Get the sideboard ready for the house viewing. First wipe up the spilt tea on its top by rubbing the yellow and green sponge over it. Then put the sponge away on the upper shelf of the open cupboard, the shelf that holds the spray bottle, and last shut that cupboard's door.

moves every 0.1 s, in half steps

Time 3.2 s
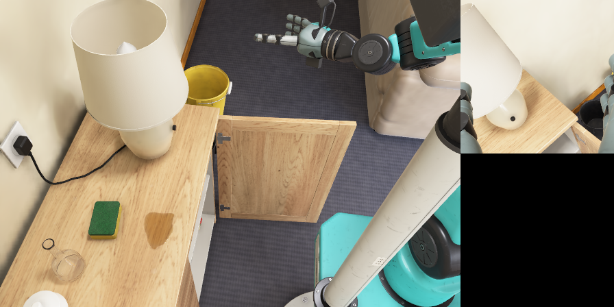C554 R528633434423520560563528572106t500436622i519562623m500562623r481562623

hold
R492510494500498497500
R478526483499494496500
R462544470499490493500
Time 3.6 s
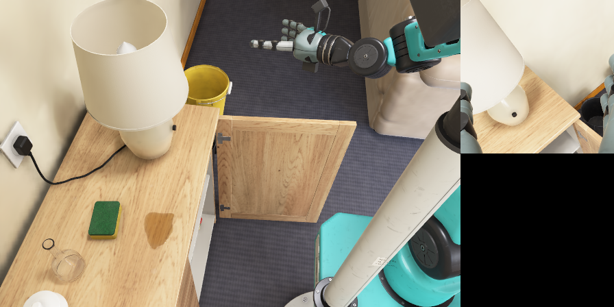C554 R525636431421522558562527574106t500436622i519562623m500562623r481562623

R451560458500488489500
R441570451500486486500
R437576447500484486500
R437578447500482486500
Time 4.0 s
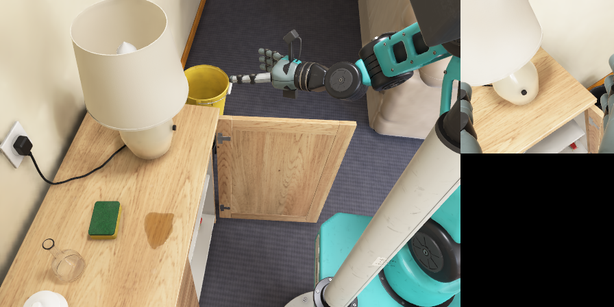C554 R512652420418530549556521580106t500436622i519562623m500562623r481562623

R438578448500482486500
R440576447502484487500
R438576446502484487500
R438576446502482487500
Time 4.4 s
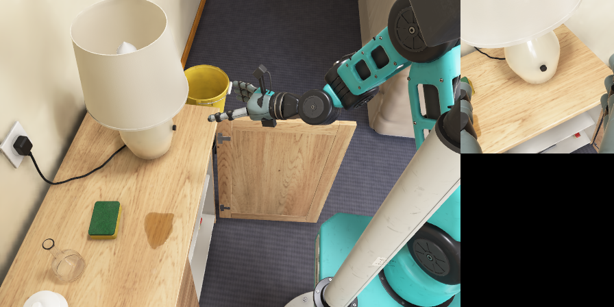C554 R499668409416538539547515587106t500436622i519562623m500562623r481562623

R438576446500482489500
R437574444502482487500
R437572444503482489500
R434572444503480489500
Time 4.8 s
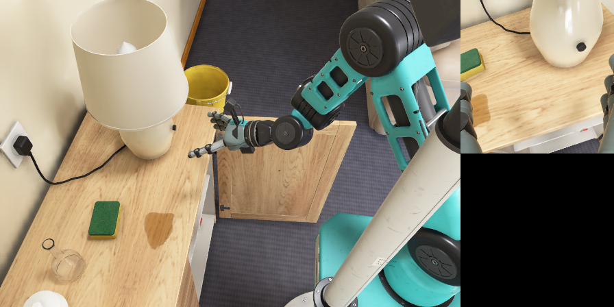C554 R485684397415545528536510593106t500436622i519562623m500562623r481562623

R431570444504480490500
R426562444507478490500
R421556445507478490500
R416548448509476492500
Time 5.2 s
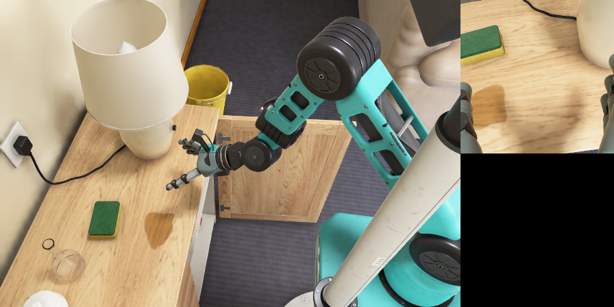C554 R469697385415550516521504598106t500436622i519562623m500562623r481562623

R410540448511476492500
R406534449511476492500
R403528449513476493500
R404526451513478493500
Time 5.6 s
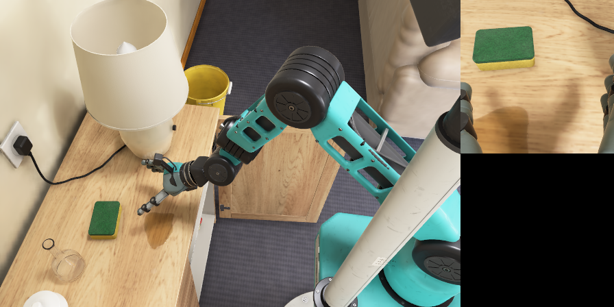C554 R448704374416553506503494600106t500436622i519562623m500562623r481562623

R404524451513478493500
R416520457511482494500
R432514465510486496500
R459508478506490497500
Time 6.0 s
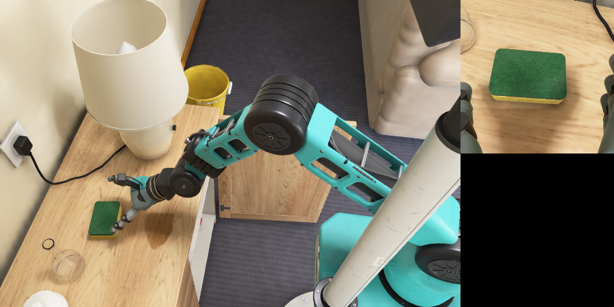C554 R432708366418557500490486599106t500436622i519562623m500562623r481562623

R483502491
hold
hold
R500500500
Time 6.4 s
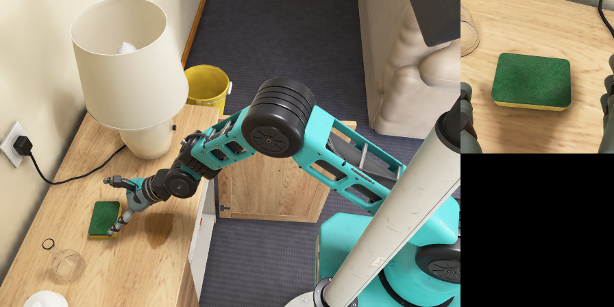C554 R431708365418557499489486598106t500436622i519562623m500562623r481562623

hold
R497504500
R484520498
R472538497
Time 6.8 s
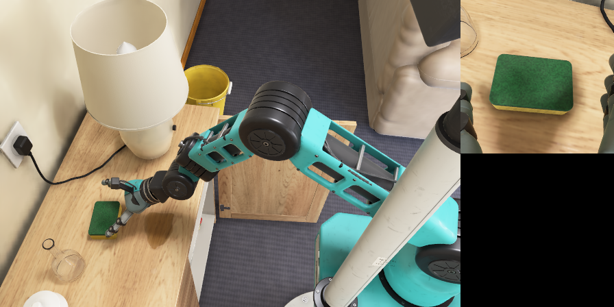C554 R429711365418557499489486598106t500436622i519562623m500562623r481562623

R468550495
R469550497
R475544497
R483536500
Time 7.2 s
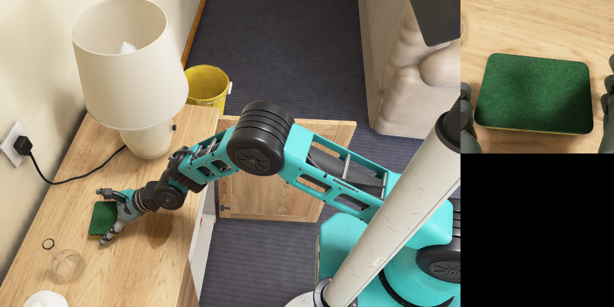C554 R423721364418557499489486598106t500436622i519562623m500562623r481562623

R492520500
hold
hold
hold
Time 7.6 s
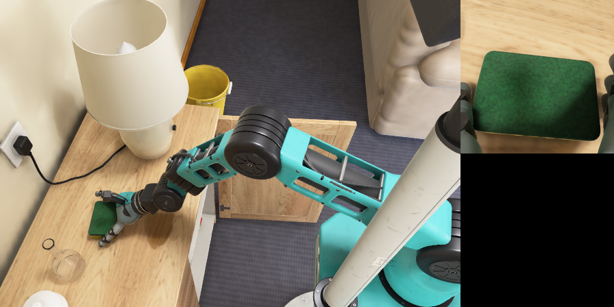C554 R422723364418557499489486598106t500436622i519562623m500562623r481562623

Rt500504500i500496500m500496500r500496500
Rt500507500i500493500m500493500r500493500
Rt500510500i500490500m500490500r500490500
Rt500511500i500490500m500490500r500490500
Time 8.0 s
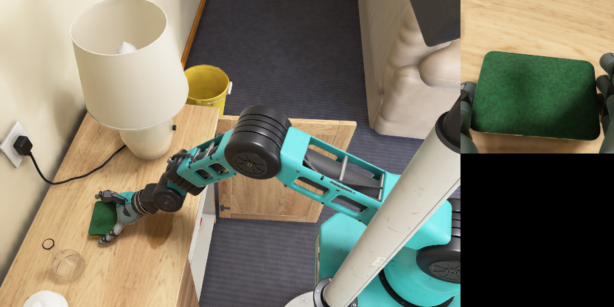C554 R422723364418557499489486598096t500444622i519554624m500554624r481554624

Rt500510499i500489499m500489499r500489499
Rt500508500i500490500m500489500r500490500
Rt500507500i500496500m500496500r500496500
Rt500508500i500496500m500495500r500495500
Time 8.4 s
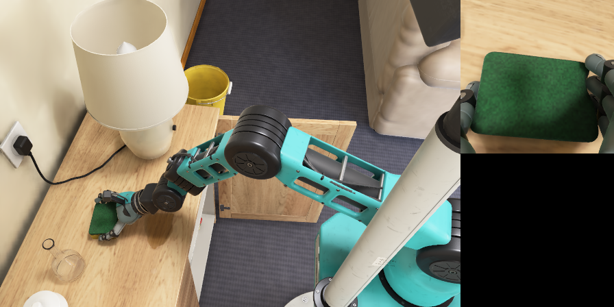C554 R422723364418557499489486598083t500450622i519544623m500547623r481547623

Rt500502501i500499500m500497500r500497500
Rt500506501i500495500m500493500r500493500
Rt500513501i500491500m500490500r500489500
Rt500515501i500490500m500489501r500488501
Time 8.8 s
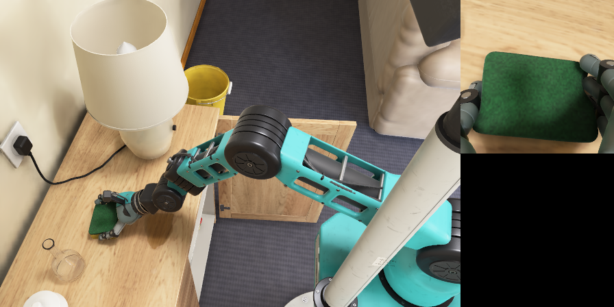C554 R422723364418557499489486598075t500453622i519538623m500543623r481544623

R506490497t500515500i500492499m500489500r500489500
R513472490t500513500i500494500m500490500r500489500
R529458478500502500500i500495500m500491500
R547456465501506499500t500508499i500497500
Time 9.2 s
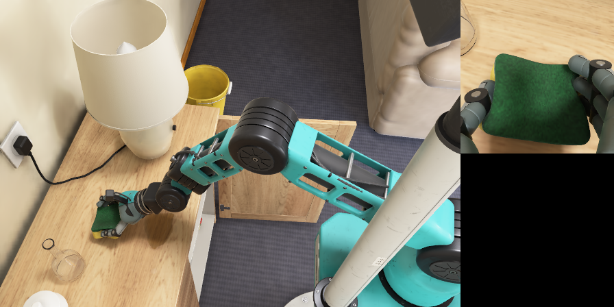C554 R427717361418557500491486599062t500460623i519531623m500536623r481539623

R563466453501508499500t500505499
R573484443500510500500t500503499
R581498440500512500500
R584502437500514500500t500502500
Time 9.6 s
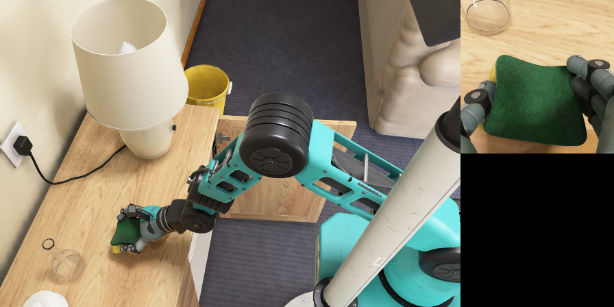C554 R443713349418557507498486599061t500459622i519530623m500535623r481538623

R576508443500512500500t500502500
R566520450500510500500t500502500
R550530462t500502500i500501500r500495500
R533536473t500502500m500498500
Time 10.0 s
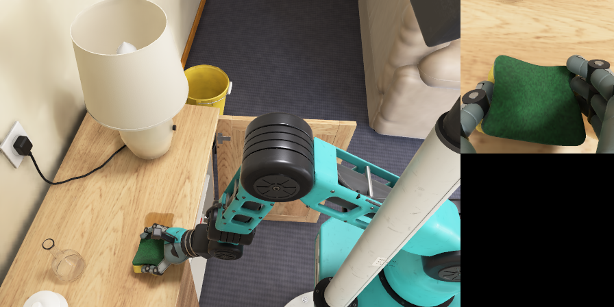C554 R455718340418557511504486599063t500457622i519530623m500534623r481538623

R521536485500502500500
R516532487
R511522492
R506512497
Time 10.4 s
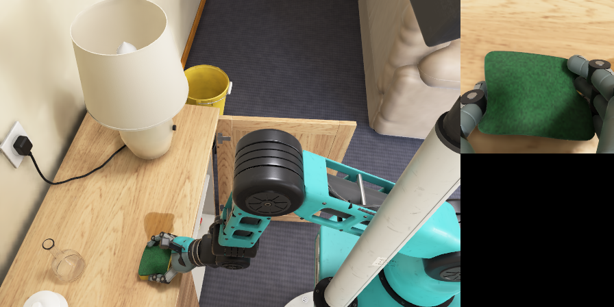C554 R458723338418556512505486599067t500456621i519531623m500537623r481539623

hold
hold
hold
R501502513
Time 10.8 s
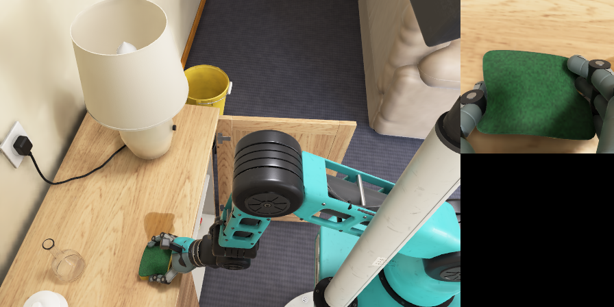C554 R458723338418556512505486599068t500456621i519531623m500538623r481539623

R504502533
R508502551
R509502561t500504501
R509502567
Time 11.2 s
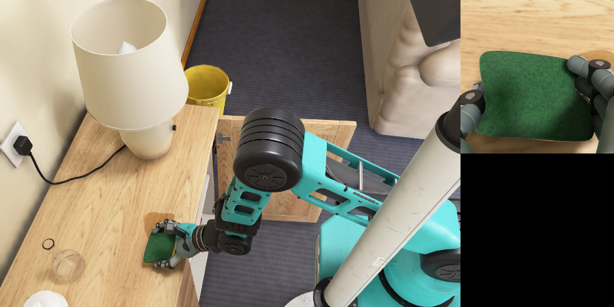C554 R460723348418557512505486599069t500454621i519531623m500537623r481537623

R508502568
R508502568
R508502565
R504502564
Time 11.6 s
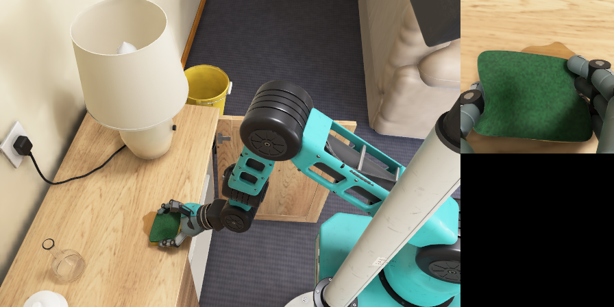C554 R462724361419557512505486599070t500453621i519531623m500537623r481537623

R495500564
R481500541
R465502507
R465502473
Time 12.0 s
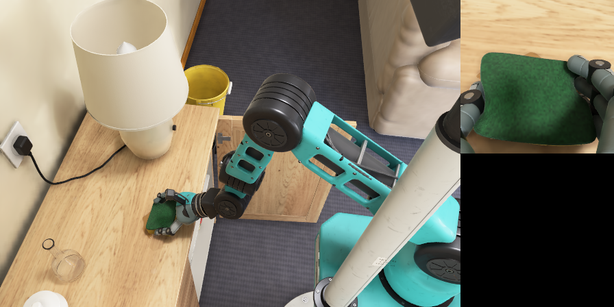C554 R457724367419557512505486599070t500453621i519531623m500537623r481537623

R477502450
R485500439
R488502433
R478502446
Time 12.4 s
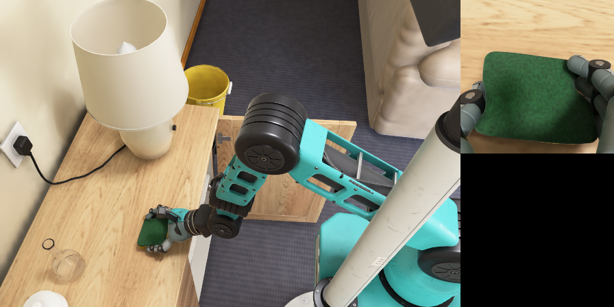C554 R454723354418557512505486599069t500454622i519531623m500538623r481539623

R462502467
R462502501
R478502535
R495500558
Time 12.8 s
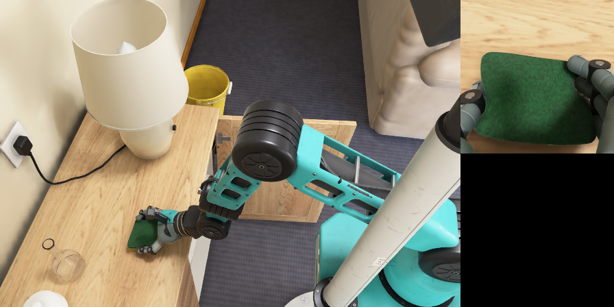C554 R448723357419557512505486599069t500453622i519531623m500537623r481537623

R504502567
R506502564t500506500
R508502559
R505500542
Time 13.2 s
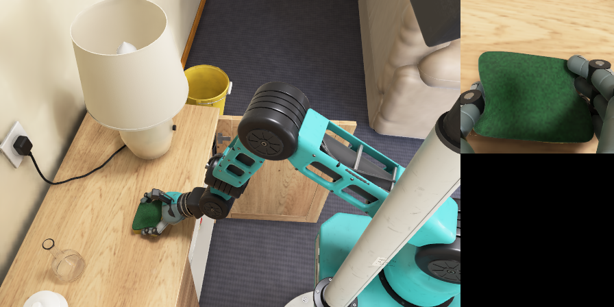C554 R450724369419557512505486599070t500453621i519531623m500537623r481537623

R503500523
hold
hold
R500498503
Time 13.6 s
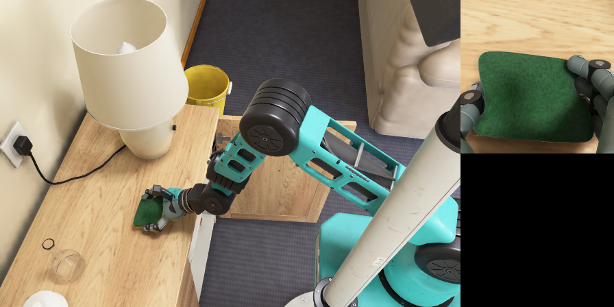C554 R450723370419557512505486599070t500453621i519531623m500537623r481537623

R510482504
R524462507501500499500
R549450508500504497500
R573452506499506496500
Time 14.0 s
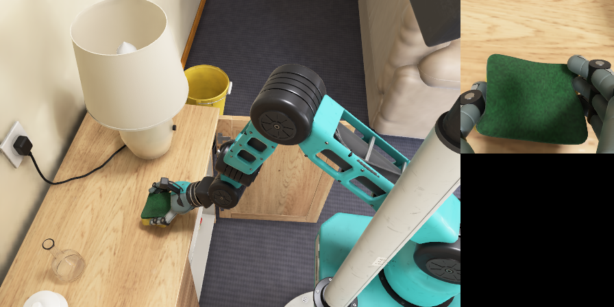C554 R458716371420558514507486599068t500454621i519531623m500536624r481537623

R593470507497510491500
R605488504497514489500
R610498501497516489500
R610502501497516489500
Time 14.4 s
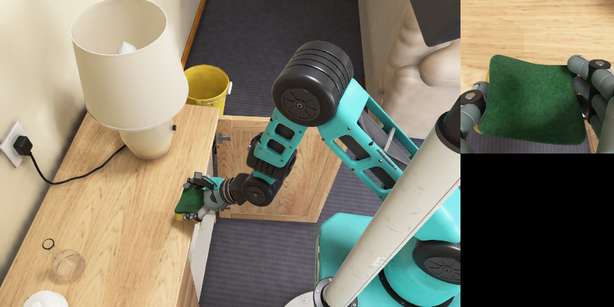C554 R480713372426564520515487598067t500454621i519531623m500535624r481537623

R607516504497516489500
R599536504499514490500
R569568505499510493500
R540594506
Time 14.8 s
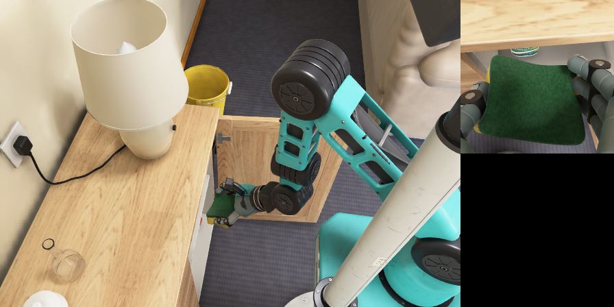C554 R498723373432569525523487596066t500454621i519531623m500535624r481537623

R517608509
R503610509
R497612508500500503500
R496614507
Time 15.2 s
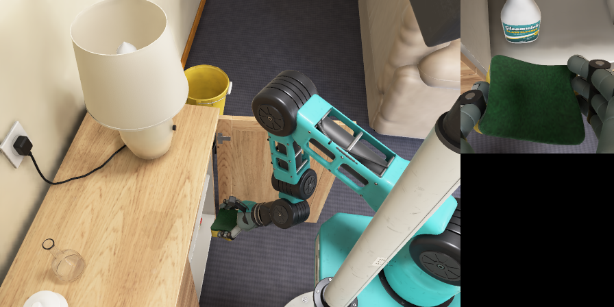C554 R499747375432568526524487596066t500454621i519531623m500535624r481537623

R496612507500498503500
R493612507501498504500
R487612510501496504500
R476610510501494504500
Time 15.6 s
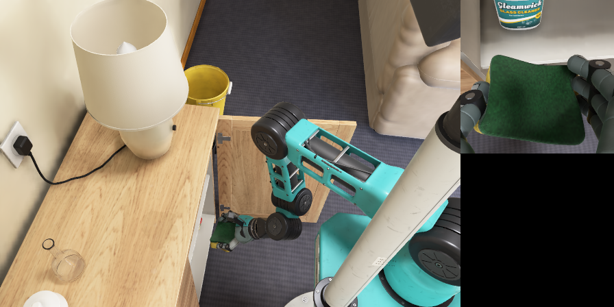C554 R497771377429566525522487597066t500454621i519531623m500535624r481537623

R462604509501490507500
R450596509503486509500
R439586512503482511500
R431578512503482511500
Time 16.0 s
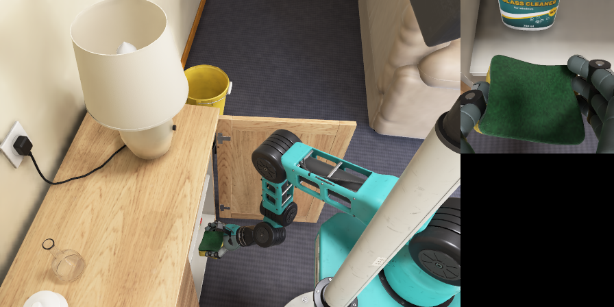C554 R485791379422561518512487598066t500454621i519531623m500535624r481537623

R438562511501484510500
R452544508501486507500
R473522504501492504500
hold
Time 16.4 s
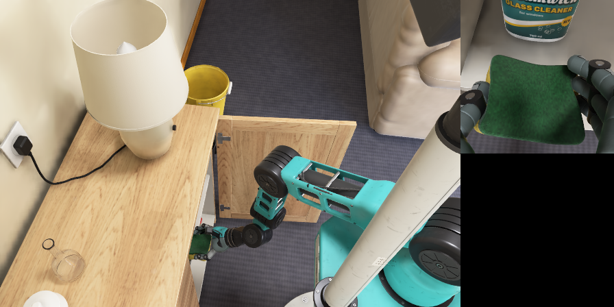C554 R477799380419557512505486599066t500454621i519531623m500535624r481537623

R500500500
hold
R497502500
R482510504500500497500
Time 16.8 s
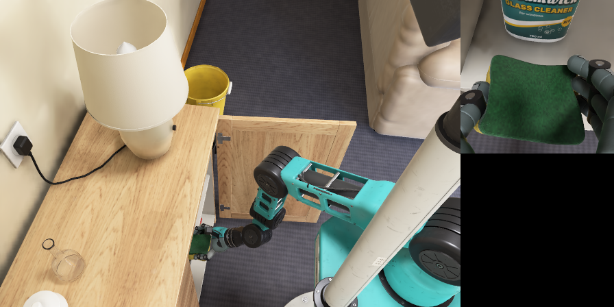C554 R476800380419557512505486599066t500454621i519531623m500535624r481537623

R462518509500500494500
R446526516499500493500
R439530518499500493500
R448534515499500493500
